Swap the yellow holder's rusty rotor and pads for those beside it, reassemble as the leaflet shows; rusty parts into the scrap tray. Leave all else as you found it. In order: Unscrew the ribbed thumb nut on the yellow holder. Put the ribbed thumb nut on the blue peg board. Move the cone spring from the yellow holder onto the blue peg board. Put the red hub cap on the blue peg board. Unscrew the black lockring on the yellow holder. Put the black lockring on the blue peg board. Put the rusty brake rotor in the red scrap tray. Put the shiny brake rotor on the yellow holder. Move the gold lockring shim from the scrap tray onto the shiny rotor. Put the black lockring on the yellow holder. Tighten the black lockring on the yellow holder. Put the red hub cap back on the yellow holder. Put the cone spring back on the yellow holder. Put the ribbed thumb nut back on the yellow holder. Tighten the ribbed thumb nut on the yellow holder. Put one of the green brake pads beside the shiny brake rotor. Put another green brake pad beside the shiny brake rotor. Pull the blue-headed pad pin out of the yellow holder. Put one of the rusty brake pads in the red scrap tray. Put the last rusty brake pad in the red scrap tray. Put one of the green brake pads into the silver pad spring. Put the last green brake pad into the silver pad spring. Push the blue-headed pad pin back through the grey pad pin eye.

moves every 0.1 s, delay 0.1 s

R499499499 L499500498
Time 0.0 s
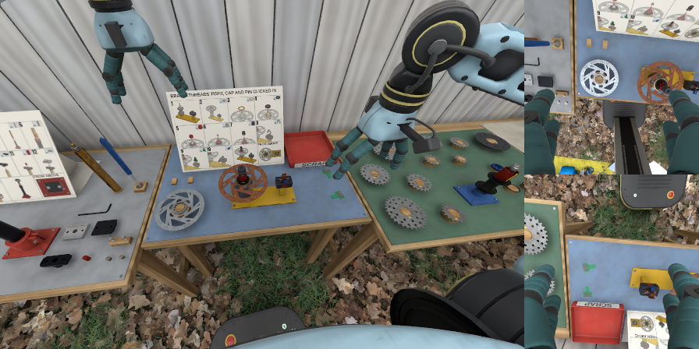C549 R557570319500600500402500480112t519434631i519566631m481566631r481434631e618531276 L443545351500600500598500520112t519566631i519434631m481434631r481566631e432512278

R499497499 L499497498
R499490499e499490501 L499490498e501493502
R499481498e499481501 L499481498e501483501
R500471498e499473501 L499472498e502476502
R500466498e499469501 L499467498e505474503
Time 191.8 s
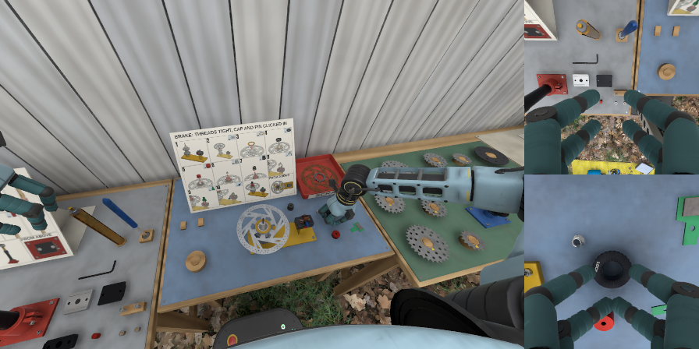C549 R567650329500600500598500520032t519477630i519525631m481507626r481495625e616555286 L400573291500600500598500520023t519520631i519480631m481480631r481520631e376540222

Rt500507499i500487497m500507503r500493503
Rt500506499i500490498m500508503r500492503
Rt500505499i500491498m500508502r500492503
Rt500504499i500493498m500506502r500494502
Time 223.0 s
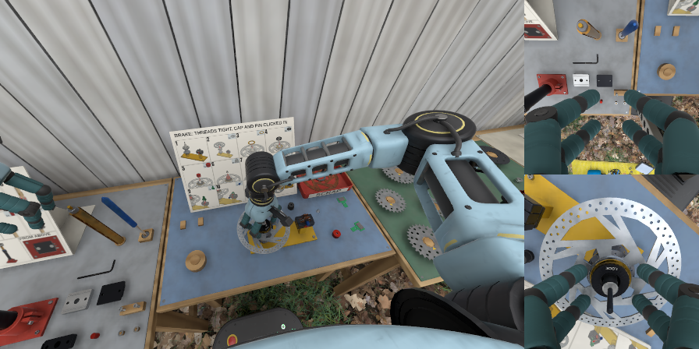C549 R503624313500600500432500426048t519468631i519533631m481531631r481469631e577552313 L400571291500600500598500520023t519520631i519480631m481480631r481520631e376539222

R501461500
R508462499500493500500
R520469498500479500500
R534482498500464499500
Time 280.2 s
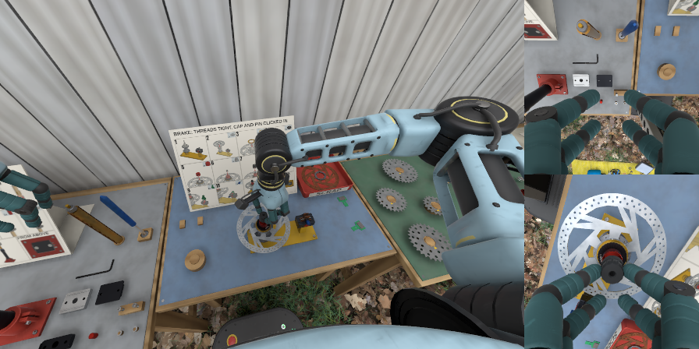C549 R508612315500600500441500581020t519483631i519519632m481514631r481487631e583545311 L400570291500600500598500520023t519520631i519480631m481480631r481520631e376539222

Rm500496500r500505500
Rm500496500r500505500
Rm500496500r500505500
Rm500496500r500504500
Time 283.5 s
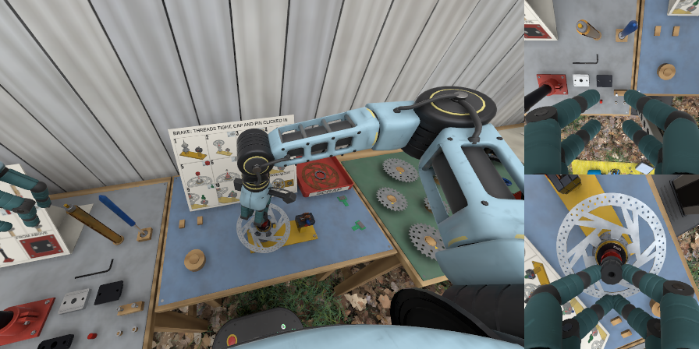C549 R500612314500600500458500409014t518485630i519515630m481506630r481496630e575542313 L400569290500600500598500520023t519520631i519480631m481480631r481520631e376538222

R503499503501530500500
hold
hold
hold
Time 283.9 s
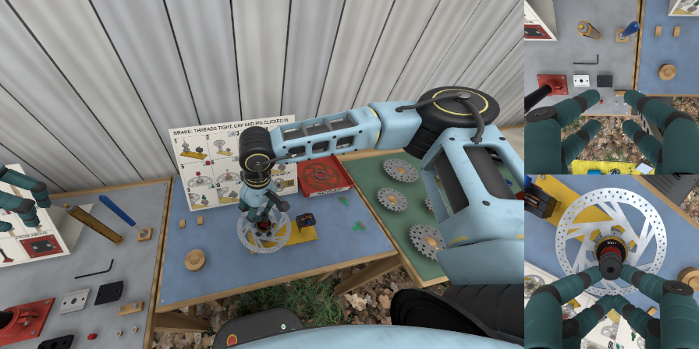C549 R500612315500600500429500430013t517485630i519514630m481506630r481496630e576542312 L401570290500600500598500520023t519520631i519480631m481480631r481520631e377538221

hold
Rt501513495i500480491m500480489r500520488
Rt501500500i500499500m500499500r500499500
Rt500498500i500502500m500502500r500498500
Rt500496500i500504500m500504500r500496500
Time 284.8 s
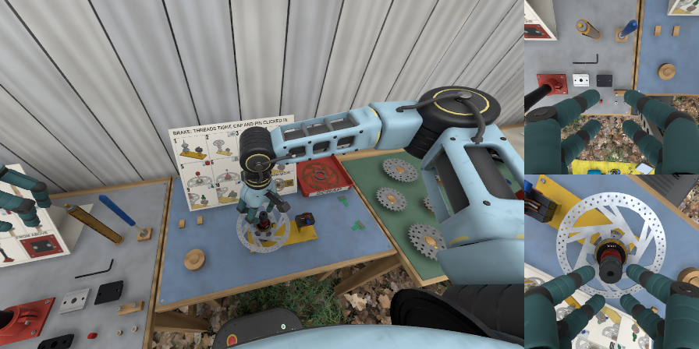C549 R501612315500600501428500430034t518474630i519524631m481519631r481482631e576542313 L400569290500600500598500520023t519520631i519480631m481480631r481520631e376538222

R501496500t501503500
R501489499
R502482499
R502478499
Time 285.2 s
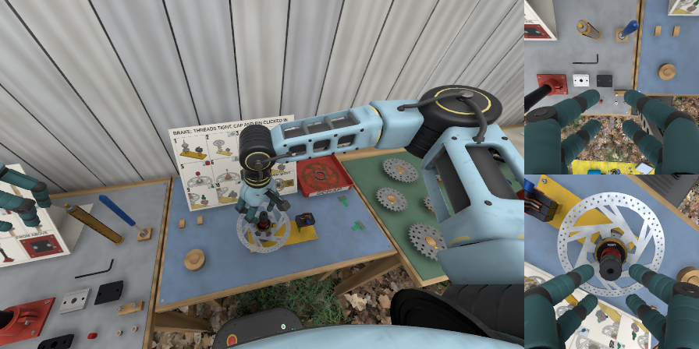C549 R501610315500600500429500430034t519475630i519525630m481524631r481477631e576542313 L400569290500600500598500520023t519520631i519480631m481480631r481520631e376538222

R501481499
hold
R501494500
hold
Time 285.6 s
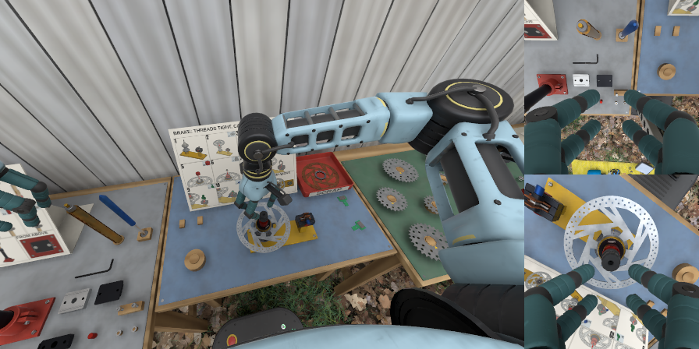C549 R501604315500600501429500430033t519475630i519525630m481524631r481476631e577539312 L400569291500600500598500520023t519520631i519480631m481480631r481520631e376538222

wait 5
R502500499
hold
hold
hold
Rt500500501i500500501m500501500r500499500
Rt500494502i500506502m500507502r500493502
Rt500481504i500519504m500520504r500480504
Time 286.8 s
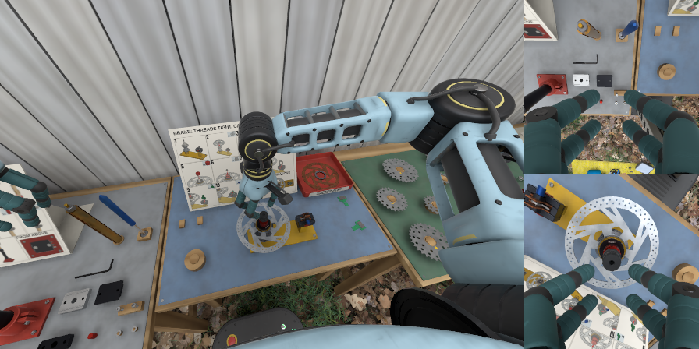C549 R501604316500600500429500430033t519475631i519525631m481524631r481476631e577539312 L400569291500600500598500520023t519520631i519480631m481480631r481520631e376538222

Rt500471502i500533502m500533502r500467502
Rt500466499i500535499m500536499r500464499
Rt500475497i500527497m500527497r500473497
hold
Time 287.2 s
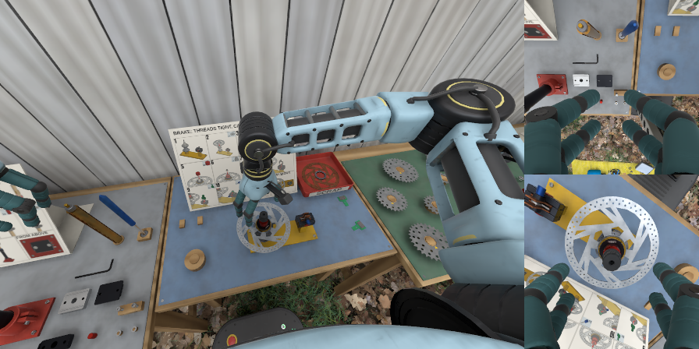C549 R501604316500600500429500430097t519443633i519556634m481556634r481444634e577539312 L400569291500600500598500520023t519520631i519480631m481480631r481520631e376538222

hold
hold
R509493503500502500500t500505499i500495499m500495499r500505499
R519489508500503500500t500511499i500488499m500489499r500511499e517493494
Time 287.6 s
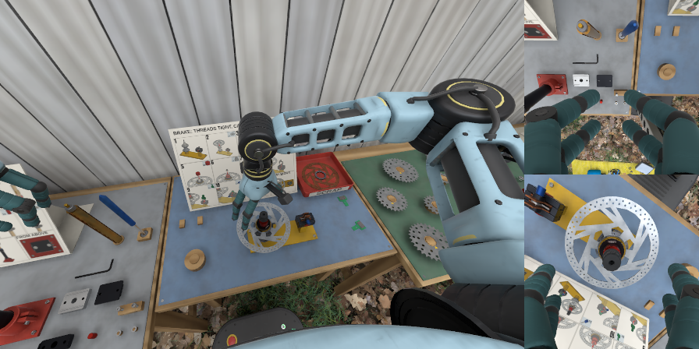C549 R501604316500600500429500430112t519435631i519566631m481566632r481435632e577539312 L400569291500600500598500520023t519520631i519480631m481480631r481520631e376538222

R531493514500505500500t500511499m500489499
R539502518500507500500t500512500i500489500m500490500r500511500
R544509520500508500500t500513499i500488500m500489500r500511500
R545512521500508500500t500513494i500488496m500488498r500512498
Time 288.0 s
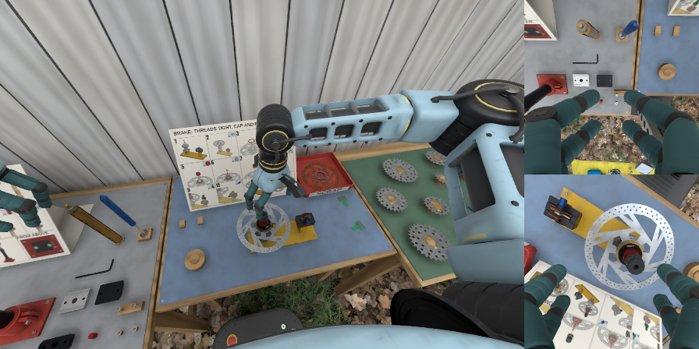C549 R510603320500600500425500434089t519448631i519553631m481554631r481447631e584538310 L400570291500600500598500520023t519520631i519480631m481480631r481520631e376539222

R545513521500508500500t500513488i500488492m500489495r500511493
R545514522500508499500t500516483i500485485m500488488r500513487
R546514522500508499500t500513486i500485484m500484483r500516483
R546514522500508499500t500510489i500487486m500486484r500514485
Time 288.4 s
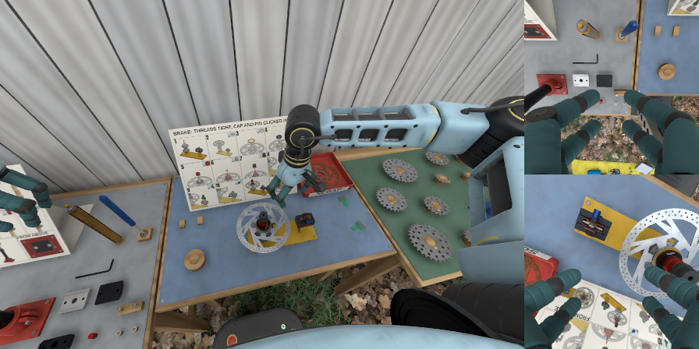C549 R524607327499600500419500441053t518467617i519537622m481539625r481461624e596542305 L400570291500600500598500520023t519520631i519480631m481480631r481520631e376539222

R546514522500508500500t500508494i500491490m500489488r500510489
R546514521500508500500t500503497i500492494m500492492r500508493e523506482
R546514521501509500500t500504499i500498497m500494496r500503497
R546514521501509499500i500497499m500498498r500503498
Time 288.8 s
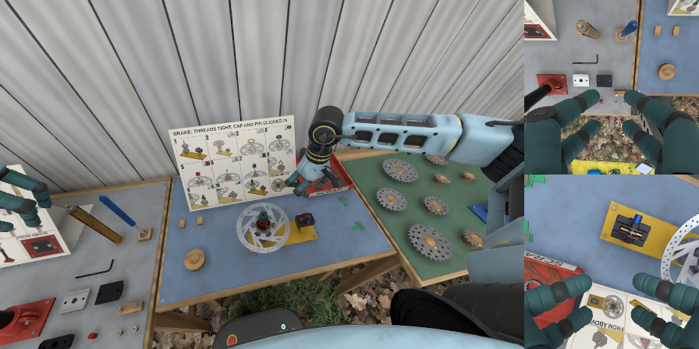C549 R539612334499600499414499449033t519476609i519525610m481525610r481475610e604545298 L400570291500600500598500520023t519520631i519480631m481480631r481520631e376539222

R545514522501508499500t500501500i500500499r500499500
R545514522500508499500t500503498i500495498m500497498r500504498
R546514522500508499500t500501500i500498500m500498500r500502500
R546514521500508499500
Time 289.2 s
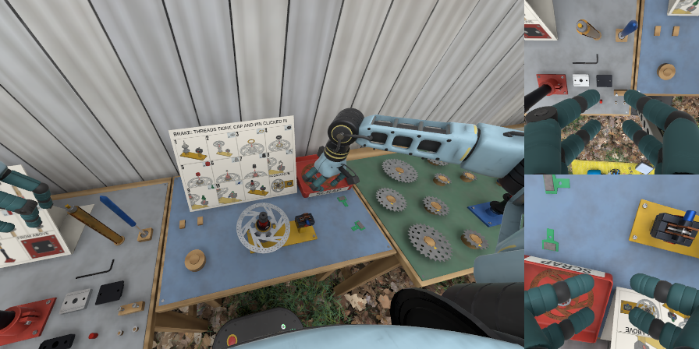C549 R553617342499600500410499457028t519479608i519522609m481523609r481477609e610547293 L400570291500600500598500520023t519520631i519480631m481480631r481520631e376539222

R546514521501508500500t500499501r500501500
R545514521501508500500
R544515521501508500500
R543517520501508499500
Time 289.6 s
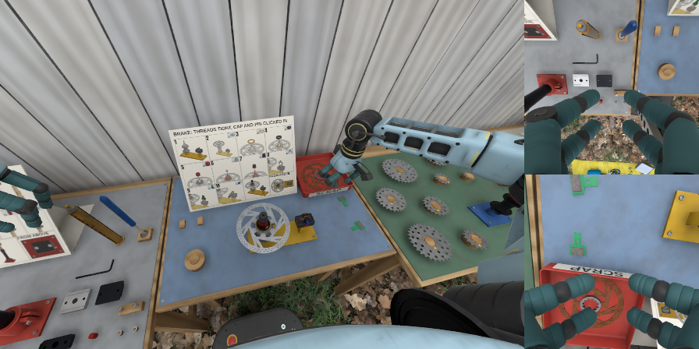C549 R568622349499600500406499465028t519478609i519522609m481522609r481478609e613550289 L400570291500600500598500520023t519520631i519480631m481480631r481520631e376539222

R538522518501507499500
R531528515501506499500e497504505
R522534510
R514538506
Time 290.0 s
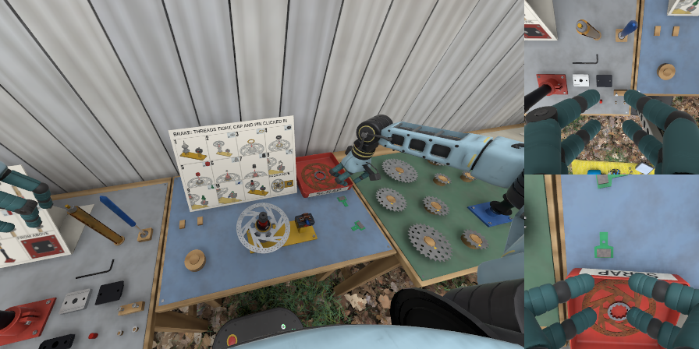C549 R579630354500600500404499472028t519478609i519522609m481522609r481478609e613552289 L400570291500600500598500520023t519520631i519480631m481480631r481520631e376539222

R507540503
R502541501500501500500
R500538499
R499534499
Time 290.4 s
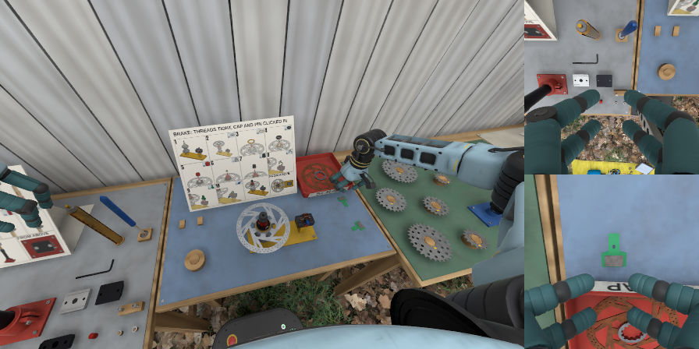C549 R582643356500600499403500474028t519478609i519522609m481522609r481478609e611554292 L400570291500600500598500520023t519520631i519480631m481480631r481520631e376539222

R499523498501500500500
hold
R501511498r500499502
Rm500502503r500498503
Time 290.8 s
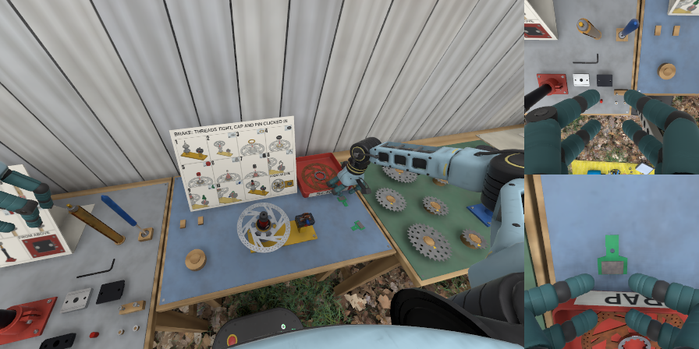C549 R582648357500600501403500474028t519478609i519522609m481520606r481479606e610557295 L400570291500600500598500520023t519520631i519480631m481480631r481520631e376539223

Rm500503504r500498504
Rm500503505r500498505
R501513498m500504506r500497506
R501521498
R500527498m500505507r500496507
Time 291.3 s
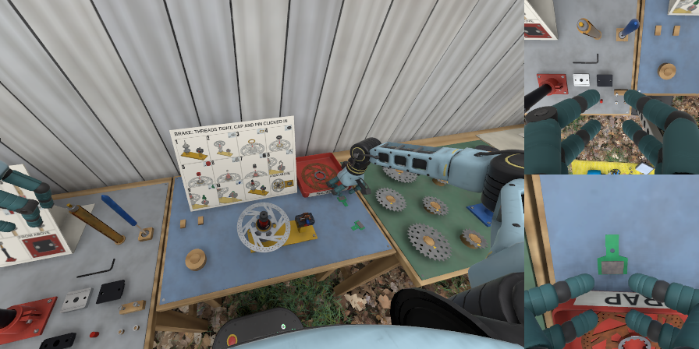C549 R582648357500600502403500474028t519478609i519522609m481520606r481479606e610557295 L400570291500600500598500520023t519520631i519480631m481480631r481520631e376539223

R501530498r500496508
R502503503499500500500m500506509r500496509
R503503504499500500500m500508511r500495511
Rm500509511r500494511
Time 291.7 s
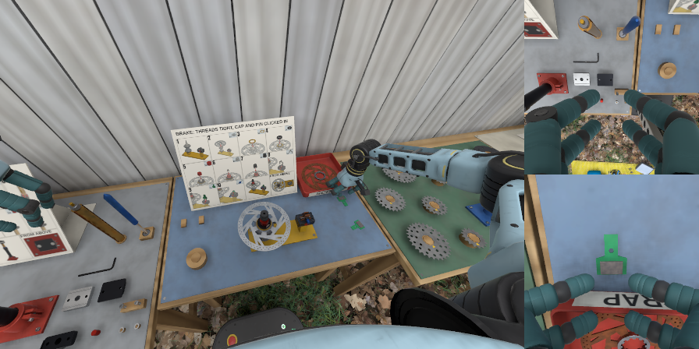C549 R583648358499600504403500474028t519478609i519522609m481520606r481480606e610558296 L401571291500600500598500520023t519520631i519480631m481480631r481520631e377539224

Rr500493510
R500507499m500509509r500491509
Rr500490508
Rm500510507r500489507
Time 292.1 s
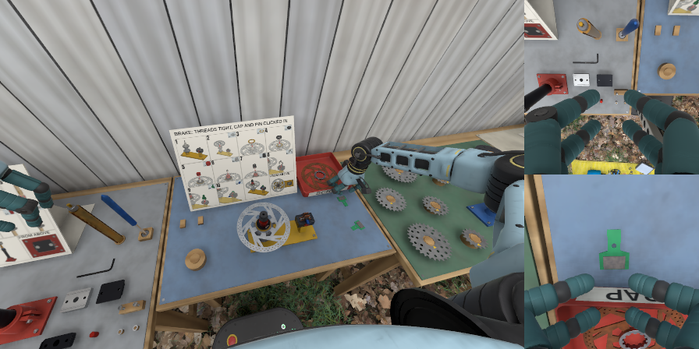C549 R582647358499600505403500475028t519478609i519522609m481520610r481481610e610557294 L400570291500600500598500520023t519520631i519480631m481480631r481520631e376539223

Rm500511506r500489506
Rr500488506
Rm500512505r500487505
hold
R502510495496499500500m500512505
R504511489493499499500m500512505r500488505
R505514481493499499500
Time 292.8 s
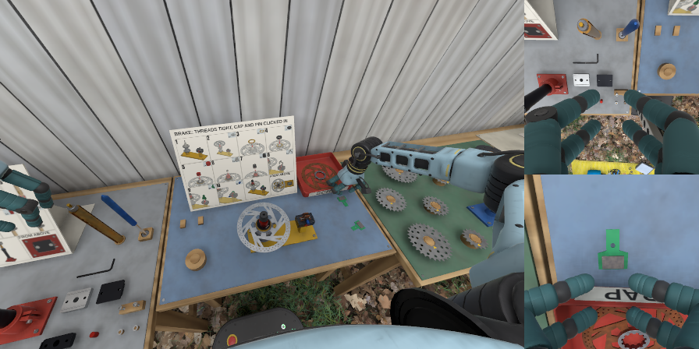C549 R582647358499600504403500474028t519478609i519522609m481522610r481478610e610557294 L400570291500600500598500520023t519520631i519480631m481480631r481520631e376539223

R507519473r500489505
R508525470m500509505r500491505
R508531471m500503502
R505525483m500494497r500500502
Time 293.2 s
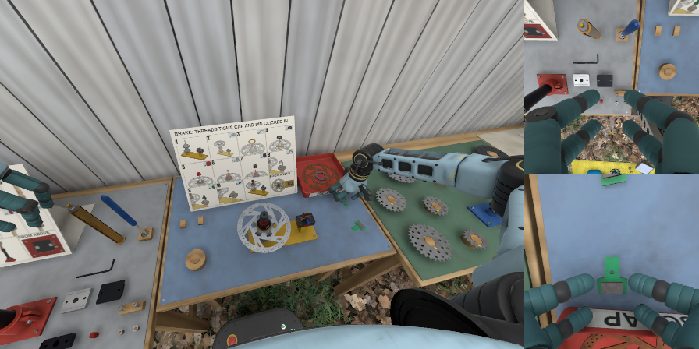C549 R584652350500600499404500474028t519478609i519522609m481530614r481472612e612557291 L400570291500600500598500520023t519520631i519480631m481480631r481520631e376538223

R502518489m500492495r500506497
R500514493m500493496r500507496
R500512495m500495497r500506498
Rm500497499r500504499
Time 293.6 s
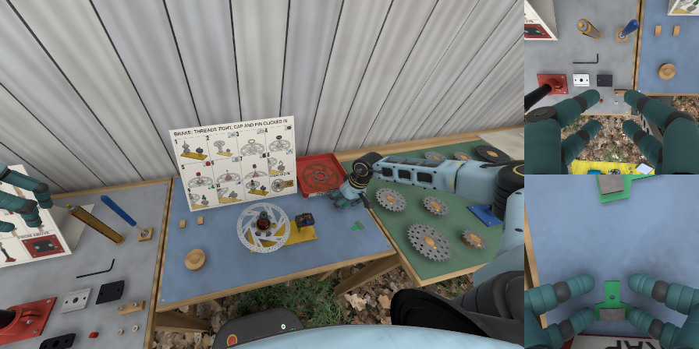C549 R585656348500600500404500474027t519478609i519521609m481523608r481477608e613559291 L400570291500600500598500520023t519520631i519480631m481480631r481520631e376539223

Rr500503500
Rm500499501
Ri500502502r500501502
Rt500503502i500497502m500496502r500504502
Rr500503502
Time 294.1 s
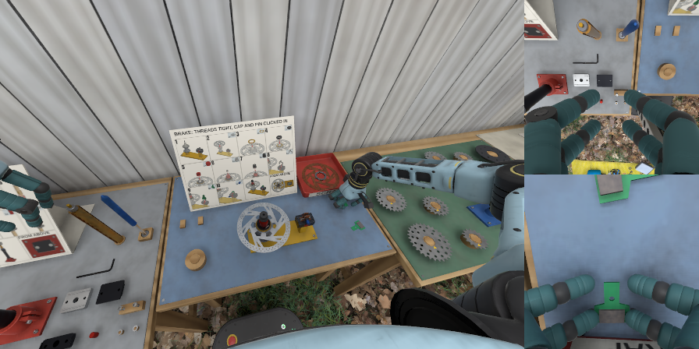C549 R584656348500600499404500474026t519479608i519521608m481520607r481480607e612559291 L400570291500600500598500520023t519520631i519480631m481480631r481520631e376539223

Rt500504501i500496501r500501502
Rm500500501r500500501
Rt500504497i500493496m500492496r500508496
Rt500508494i500486490m500485490r500516490
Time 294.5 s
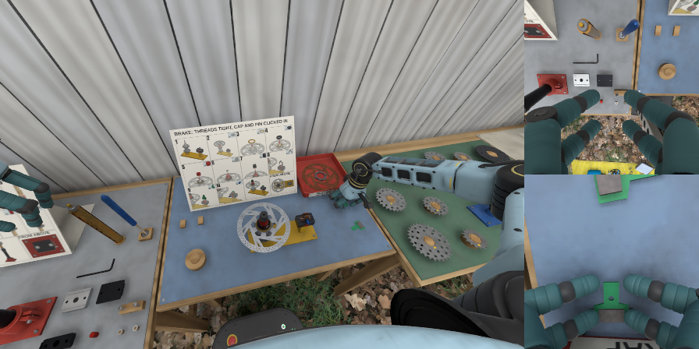C549 R584656348500600499404500474018t519483608i519517608m481519608r481480608e613559291 L400570291500600500598500520023t519520631i519480631m481480631r481520631e376539223

Rt500511492i500483486m500481486r500520486
Rt500508493i500488490m500481487r500519487
Rt500504496i500497499m500482489r500518489
Rt500491504i500515510m500499503r500501503
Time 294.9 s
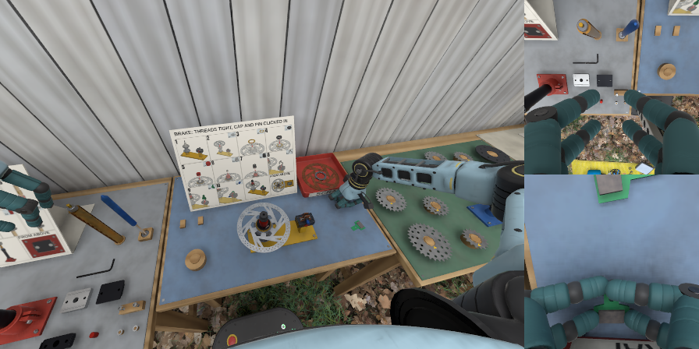C549 R584656348500600500404500474000t519491605i519503599m481519607r481481606e613559291 L400570291500600500598500520023t519520631i519480631m481480631r481520631e376539223

R502506498t500494504i500512510m500496503r500505503
R502505498m500495504
Ri500502503m500500503r500500503
R501506498t500503499i500494498m500496498r500504498
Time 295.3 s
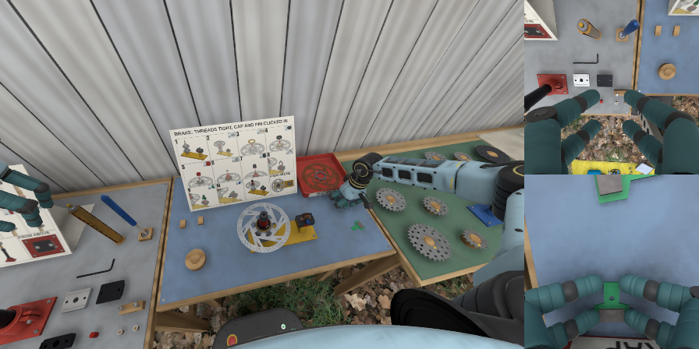C549 R584656348500600500404500474013t519485608i519514608m481519609r481481608e613559291 L400570291500600500598500520023t519520631i519480631m481480631r481520631e376539223

Rt500506496i500490493m500491494r500509494
Rt500506496i500490493
Rt500497502i500506502m500496502r500504502
R501500500500500500500i500507503m500496503r500505503
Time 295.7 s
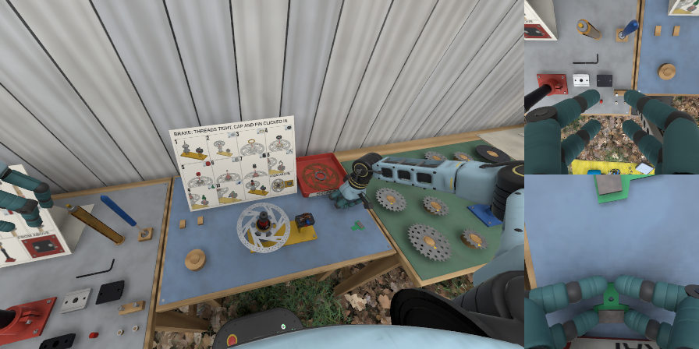C549 R584656347500600499404500474005t519489606i519510607m481519607r481480607e613559290 L400570291500600500598500520023t519520631i519480631m481480631r481520631e376539223

Rt500494504i500508503m500495503r500506503
Rt500498501i500504501m500494502r500507502
Ri500501500r500507501
Ri500499500m500493500r500508500
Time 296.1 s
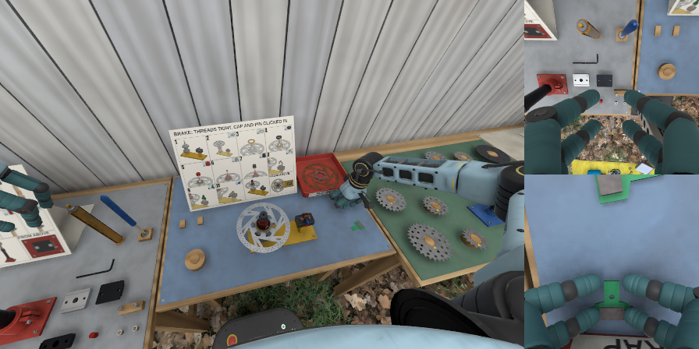C549 R584655348500600500404500474017t519484609i519517609m481519611r481481610e613559290 L400570291500600500598500520023t519520631i519480631m481480631r481520631e376539223

Rm500492499r500508499
R501503499m500491498r500509498
R501502499m500491497r500509497
R501499499m500490496r500510496
R500496499
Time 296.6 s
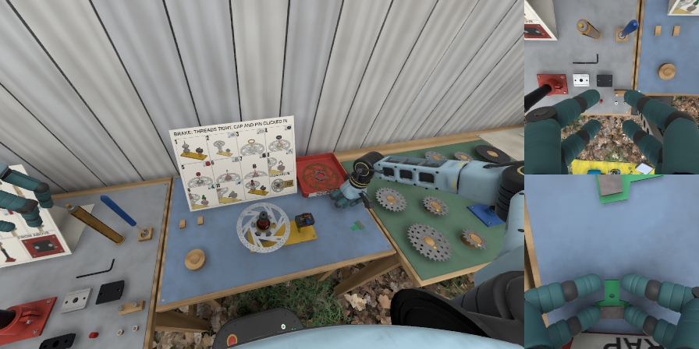C549 R584655348500600500404500474015t519484609i519516609m481519612r481482612e613559290 L400570291500600500598500520023t519520631i519480631m481480631r481520631e376539223

R500491499m500489495r500510495
R500487499m500488493r500511494
R500487499m500488492r500511493
Rm500488491r500512492
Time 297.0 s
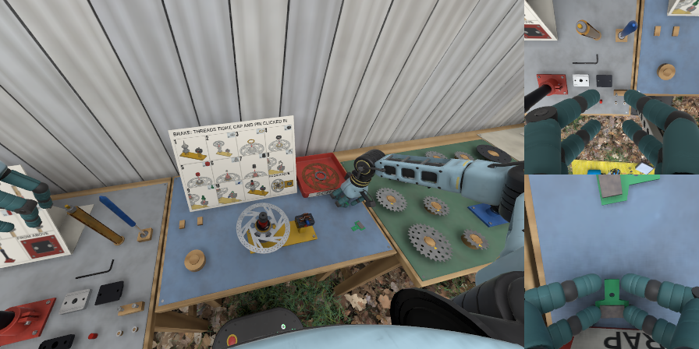C549 R584652347500600499404499473015t519484609i519516609m481519613r481482613e613558288 L400570291500600500598500520023t519520631i519480631m481480631r481520631e376539222

Rm500487491r500512491
Rm500487490r500512490
Rm500487490r500513490
Rm500486489r500513489
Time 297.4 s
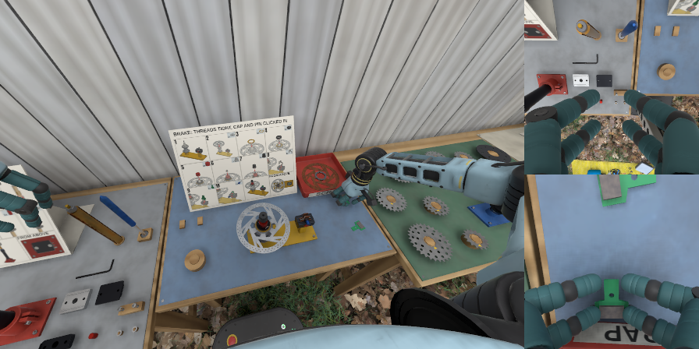C549 R584651347500600499404500474015t519484609i519516609m481518612r481481612e614557288 L400570291500600500598500520023t519520631i519480631m481480631r481520631e376539222

Rr500514489
Rm500486488r500514488
R499499499
Rm500486488r500515488
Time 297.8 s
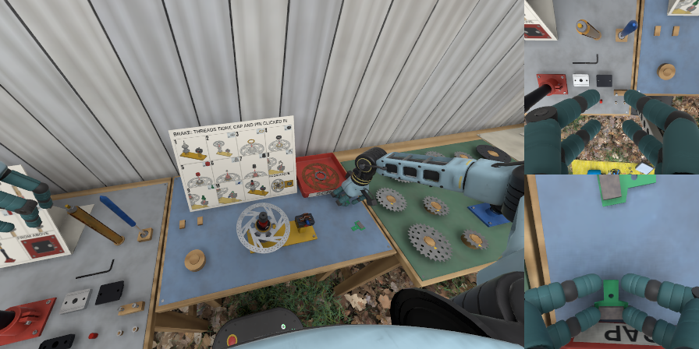C549 R584651347500600499404500474015t519484609i519516609m481518611r481481611e614557288 L400570291500600500598500520023t519520631i519480631m481480631r481520631e376539222

Rr500515487
Rm500485488r500516487
hold
Rm500493495r500509493
